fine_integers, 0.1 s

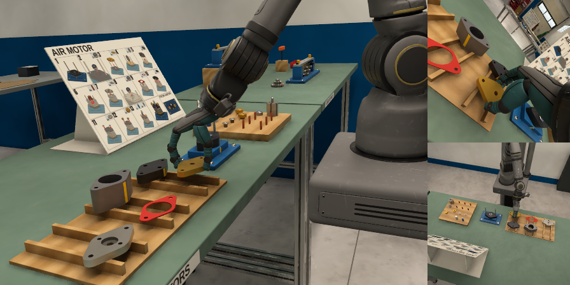R 399 153 49, 0 0 -100, 100 1 0, 46, tips 13 11 105, 18 69 105, 3 69 106. Base. Camera 50 783 306, 41 -86 -29, -91 -42 -5
39863,15334,4889,-22136,-22259,-39,4581,1286,1077,10457,1844,6901,10550,309,6935,10563,0,0,0

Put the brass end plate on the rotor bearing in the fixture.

40842,12070,11983,-22160,-22330,-92,3092,1397,3149,10146,1769,5486,10368,354,6120,10429,0,0,1
